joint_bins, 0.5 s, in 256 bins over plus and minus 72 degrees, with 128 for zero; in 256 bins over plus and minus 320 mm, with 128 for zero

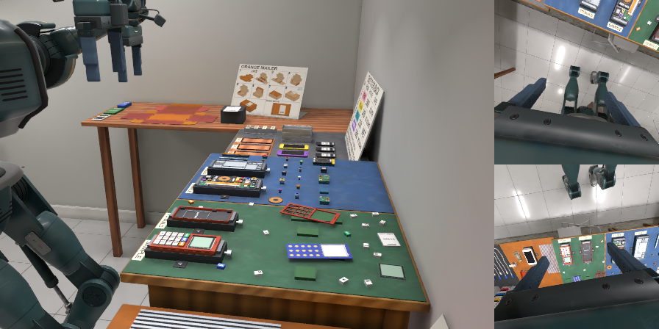R joints 134 41 -103 105 -54 98 -118, 382 -166 324, 0 0 -100, 0 100 0, 110. L joints 122 49 -90 125 -58 98 -102, 313 162 269, 0 0 -100, 0 -100 0, 110. Torso joints 370. Base. Camera 693 -939 428, -6 94 -34, 100 7 0

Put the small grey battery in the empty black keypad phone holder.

128 128 128 128 128 128 128 255 128 128 128 128 128 128 128 255 128 123 98 157
